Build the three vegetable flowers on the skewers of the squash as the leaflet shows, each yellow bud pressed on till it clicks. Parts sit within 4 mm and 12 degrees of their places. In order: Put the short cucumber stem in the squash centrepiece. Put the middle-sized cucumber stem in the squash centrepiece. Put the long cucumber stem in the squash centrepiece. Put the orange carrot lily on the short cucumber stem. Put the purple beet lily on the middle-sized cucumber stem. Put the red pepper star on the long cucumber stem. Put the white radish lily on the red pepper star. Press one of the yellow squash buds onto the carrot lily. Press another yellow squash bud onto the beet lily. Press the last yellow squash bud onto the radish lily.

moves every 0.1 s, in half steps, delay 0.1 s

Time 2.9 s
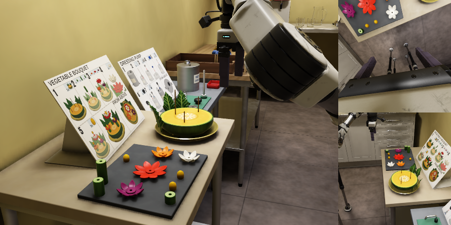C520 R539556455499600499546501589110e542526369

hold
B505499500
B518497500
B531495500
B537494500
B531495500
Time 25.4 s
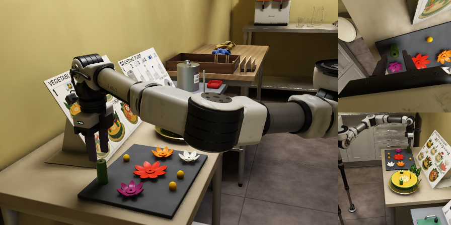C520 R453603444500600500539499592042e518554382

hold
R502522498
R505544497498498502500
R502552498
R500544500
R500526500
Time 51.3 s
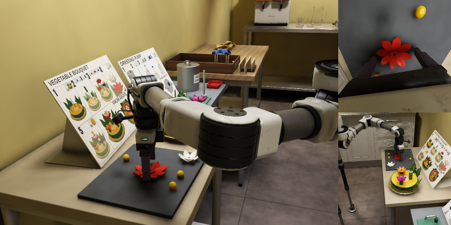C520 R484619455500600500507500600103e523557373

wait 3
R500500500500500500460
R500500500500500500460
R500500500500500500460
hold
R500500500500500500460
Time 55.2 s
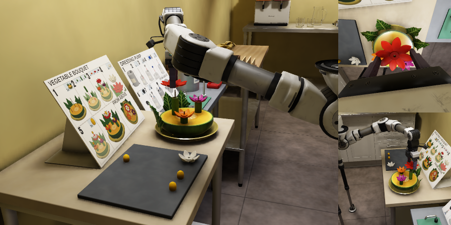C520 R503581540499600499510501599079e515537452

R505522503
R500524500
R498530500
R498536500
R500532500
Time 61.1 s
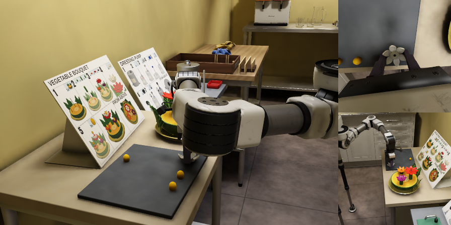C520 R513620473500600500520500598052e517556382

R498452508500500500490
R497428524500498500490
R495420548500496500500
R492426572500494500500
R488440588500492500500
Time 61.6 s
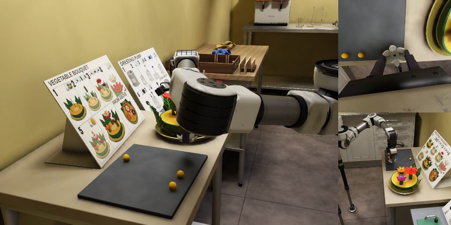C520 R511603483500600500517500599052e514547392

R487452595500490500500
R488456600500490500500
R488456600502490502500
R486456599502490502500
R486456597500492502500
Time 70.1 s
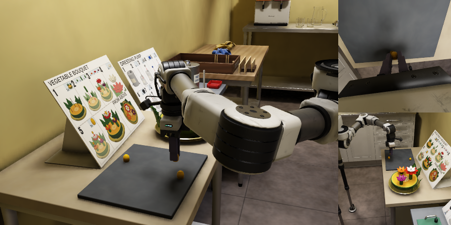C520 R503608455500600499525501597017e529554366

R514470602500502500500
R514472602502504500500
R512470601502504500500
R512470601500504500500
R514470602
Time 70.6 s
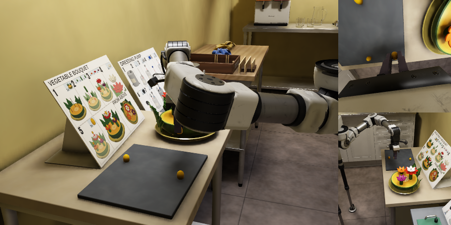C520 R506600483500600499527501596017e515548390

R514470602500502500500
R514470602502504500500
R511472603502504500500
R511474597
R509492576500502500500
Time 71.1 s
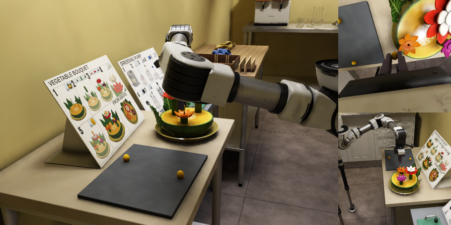C520 R510592510500600499530501595017e509543418

R507510549
R503512523
hold
hold
R500500500
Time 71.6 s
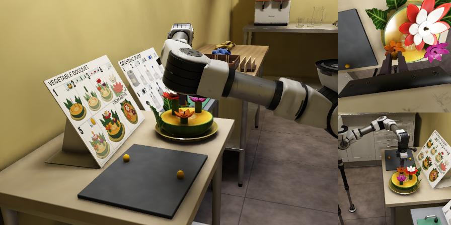C520 R511593520500600499530501595017e509542430

hold
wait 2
R500514498502500500500
R502528498504500501500
R500530500
R500526500
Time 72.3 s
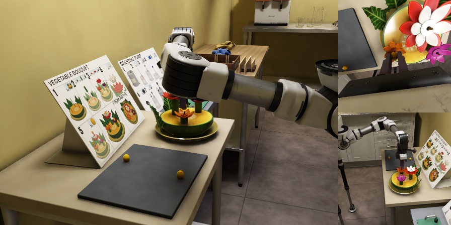C520 R511596519499600500530500595017e509544429

R500520500
R500518500
R500518500
R500520500
R498522500
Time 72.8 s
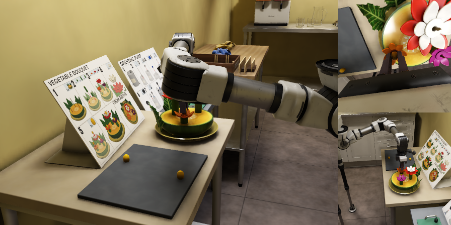C520 R512600519499600501530499595017e508546428

hold
hold
R498508502
R498498502
R498496500
hold
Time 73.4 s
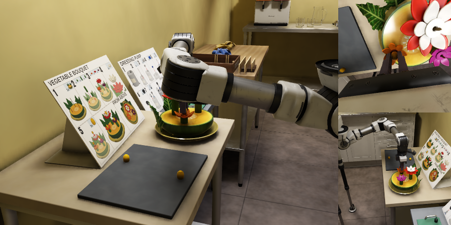C520 R512600519500600500530500595017e508546428

hold
R498498502
R498502502
hold
hold
R498502500500500500513
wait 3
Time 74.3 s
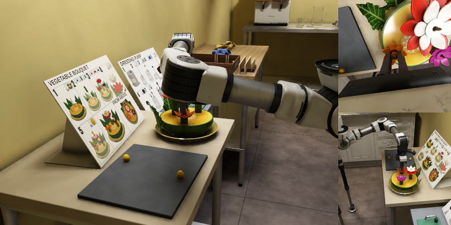C520 R512600519500600501531499595017e508546428

hold
hold
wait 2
R490472490500500500506
R475452476
R451468452
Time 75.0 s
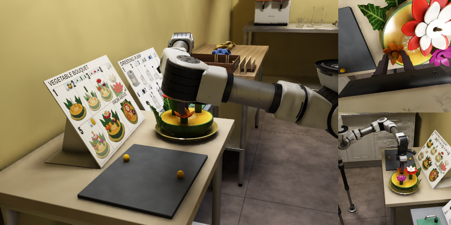C520 R510598519500600500531500595036e508545428

R432502431
R423520423
R423524423
R423526425
R423526425
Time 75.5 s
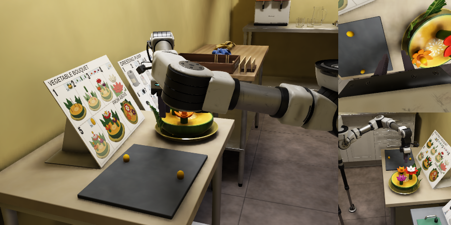C520 R493597501500600501531499595036e509547412

R423526423
R423524423
R425526425500500502500
R432532431
R451542452
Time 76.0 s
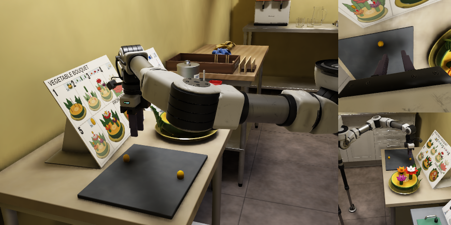C520 R472604481500600500531500595036e511552398

R473546475
R490532491
hold
hold
hold
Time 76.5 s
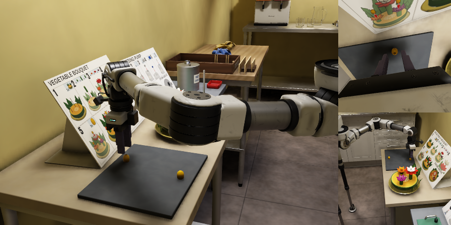C520 R465613474500600500531500595036e512557395

hold
R502516498
R502532498
R502538498
R500532500
R500516500
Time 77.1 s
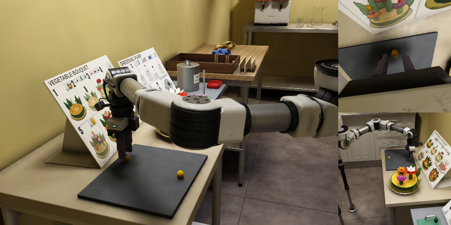C520 R466618473500600500531500595036e511559395

hold
hold
R500502500
hold
R500500500
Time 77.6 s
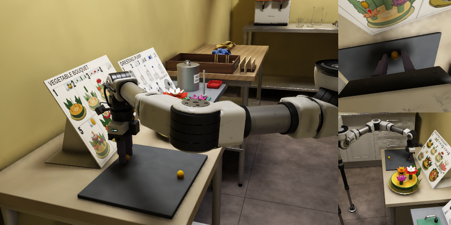C520 R466620473500600500531500595036e511560395

R500500500500500500464
hold
R500500500
hold
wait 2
R503484503
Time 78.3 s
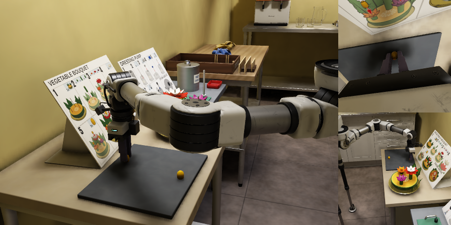C520 R466620473500600500531500595017e511560395

R508454510
R521436525
R539436546498502500500
R551444563
R560454571500504500500
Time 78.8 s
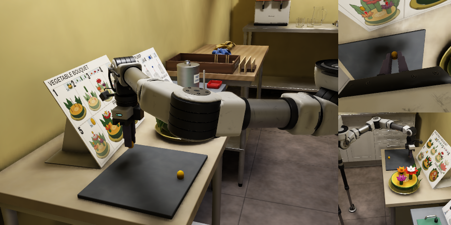C520 R470609479500600500531500595017e511554398

R563460574
R563464576500502498500
R563464576500502498500
R563462576500504500500
R561460575
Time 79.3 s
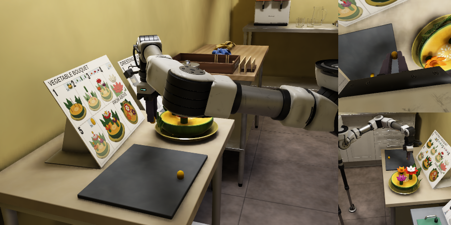C520 R487597499500600500533500594017e509548411

R561462575500502500500
R563464576500502500500
R563462576500504500500
R563462576
R563462574500502500500
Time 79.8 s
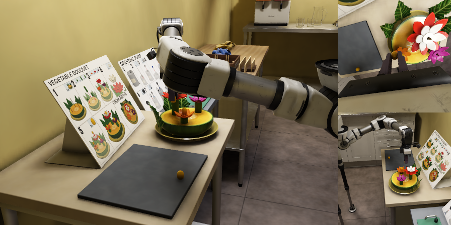C520 R504587520499600499536501593017e510541430

R563464574500504500500
R563464576
R558482571500502500500
R550510561500502500500
R535536545
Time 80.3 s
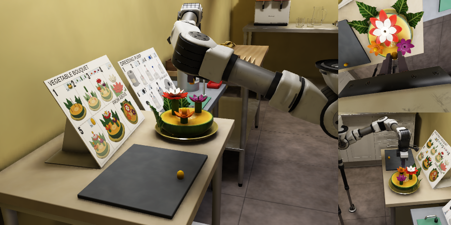C520 R521578540499600499538501592017e515536451

R517550522
R505544505
R502522500
R500504500
hold
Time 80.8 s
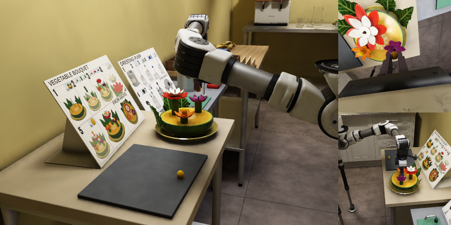C520 R526588546499600499539501592017e516540457

hold
hold
R500514500
R500526500502500500500
R500530500
R500526498
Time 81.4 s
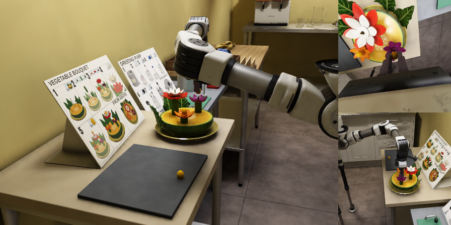C520 R526590546499600500539501592017e515541456

R500522500
R500518500
R500516500
R498522500
hold
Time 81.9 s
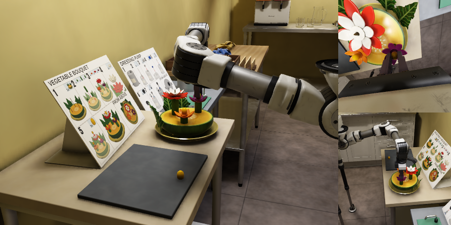C520 R526595546498600501539500592017e514543456

R498520502
hold
hold
R498508502
R498498502
R498494502
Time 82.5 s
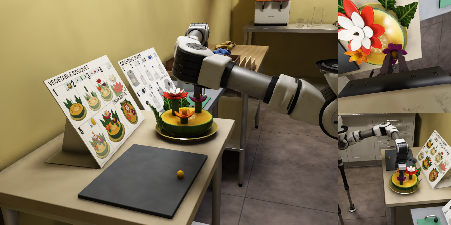C520 R526595546499600500539500592017e514544456

R498494502500500500500
hold
hold
R498498502
R498500502
hold
R498502502
hold
hold
R498502502500500500513
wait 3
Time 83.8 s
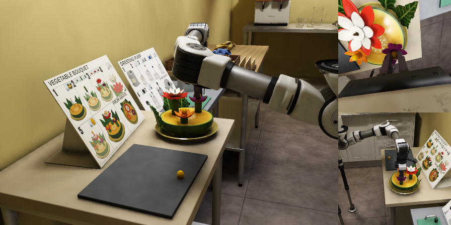C520 R526595546499600500539500592023e514544456

hold
hold
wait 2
R497472485500500500506
R494452464
R488468434
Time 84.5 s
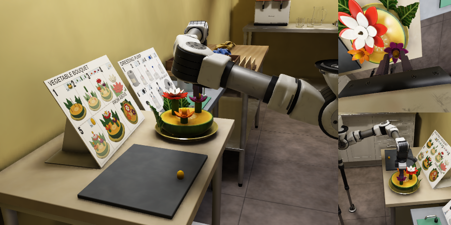C520 R525591544499600500539500592030e514543455

R482500410
R478520397
R479524395
R479524395
R479526395
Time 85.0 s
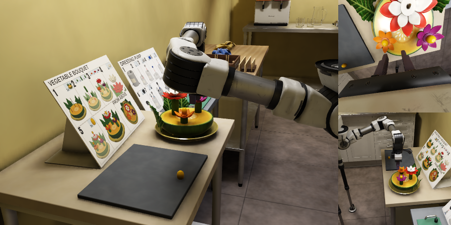C520 R520592519499600501539500592036e509542431

R479528395
R478526397
R478524397
R481526395
R479526395
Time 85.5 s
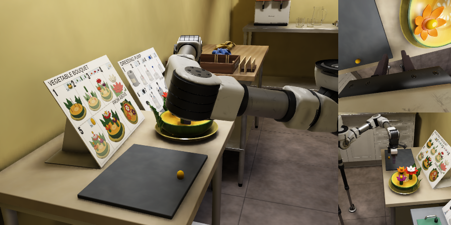C520 R515599490499600501539500592036e511547402

R478526397
R478524397
R480524397
R478524397
R479526401500498500500
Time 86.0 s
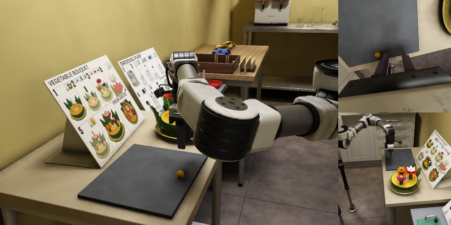C520 R509606462500600501539500592036e522554375

R484532425
R490534453
R497522479
hold
R500500500
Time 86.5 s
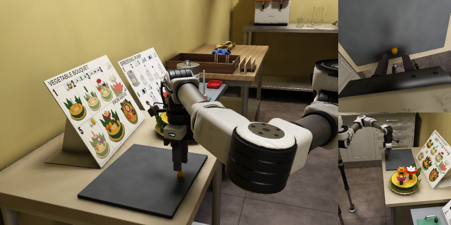C520 R506613447500600501539499592036e533560360

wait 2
R498516502498500500500
R495532503
R495536503
R498530502
R500518500
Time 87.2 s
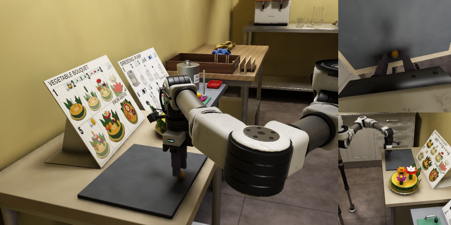C520 R505619448500600500538500592036e532563361

hold
hold
hold
R500500500500500500464
hold
hold
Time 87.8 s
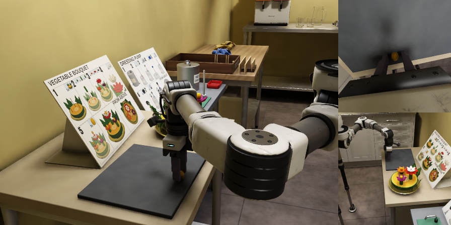C520 R505620448500600500539500592035e532563361

hold
hold
hold
R501484506
R500458518
R500444543
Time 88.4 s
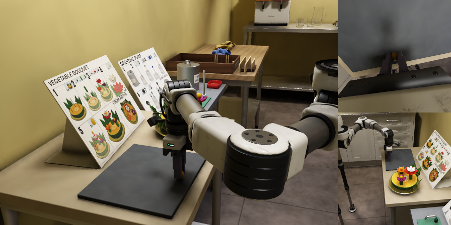C520 R505619448500600500538500592017e532562362

R500448572
R498456592
R498458598
R499458596
R499458596
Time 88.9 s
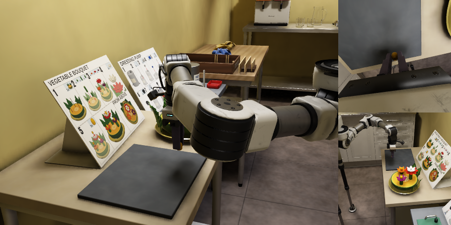C520 R505606468500600499538501592017e520554379

R498460598
R498460598500500502500
R498460598
R498460598
R498460598
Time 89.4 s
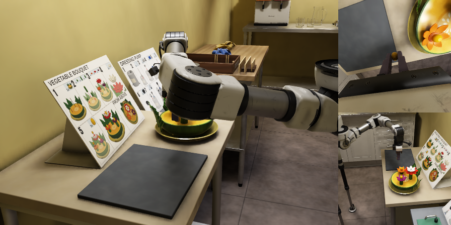C520 R504594497499600498538502592017e510545410

R499460596
R499460596
R498460598
R498458598
R498458598
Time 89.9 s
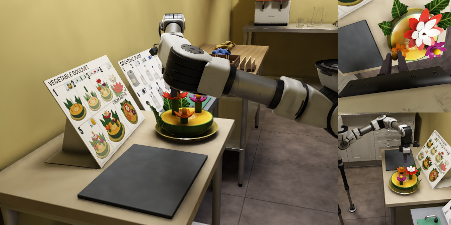C520 R504584521499600498538502592017e510540432

R497472584
R498496561
R498508536
hold
R500502502
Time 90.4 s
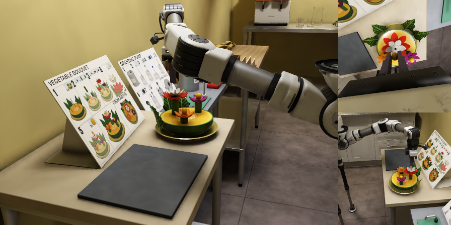C520 R504579540499600498538502592017e515538453

hold
hold
hold
R500516500500500498500
R500530502
R498532502
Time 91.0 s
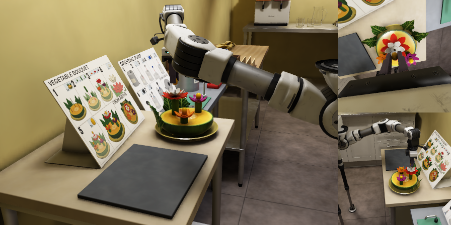C520 R504580541499600499538501592017e515539453

R500526500
R500522500
R500518500
R498518500
R498522500
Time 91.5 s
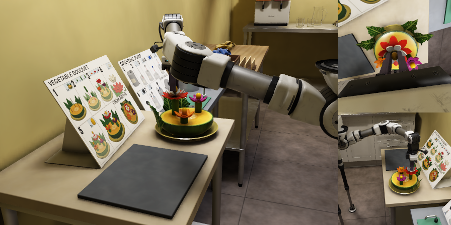C520 R504586541500600499538501592017e513542452

hold
R498522500
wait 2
R498508500
R498498500
R498496500500500500500
hold
